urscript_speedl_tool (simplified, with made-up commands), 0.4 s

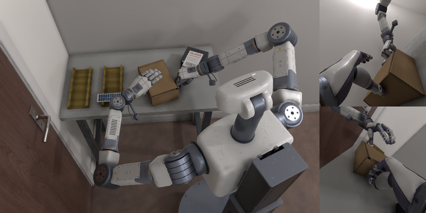R 51 1221 951, -41 91 -3, -91 -41 -4, 0, tips 16 43 123, 24 51 125, 5 47 124, -10 41 61, -21 40 55. L -75 1146 917, 41 56 72, -65 73 -20, 96, tips 16 12 123, 21 -106 124, 4 -106 125, -13 -107 122, -28 -103 103. Base. Camera 2049, -3 83 56, 100 4 0

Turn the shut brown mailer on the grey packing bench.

right: speedl(in_tool([0.002, -0.001, 0.000, 0.00, 0.01, -0.03]), a=5)
right: rq_move(255)
right: set_thumb([0.000, 0.000, 0.000])
right: set_index([0.000, 0.000, 0.000])
right: set_middle([0.000, 0.000, 0.000])
right: set_ring([0.000, 0.000, 0.000])
right: set_little([0.000, 0.000, 0.000])
left: speedl(in_tool([0.010, -0.001, -0.007, 0.00, 0.00, 0.00]), a=5)
left: rq_move(21)
left: set_thumb([0.000, -0.004, 0.000])
left: set_index([0.000, 0.000, 0.000])
left: set_middle([0.000, 0.000, 0.000])
left: set_ring([0.000, 0.000, 0.000])
left: set_little([0.000, 0.000, 0.000])
set_base([0.000, 0.000, 0.000])
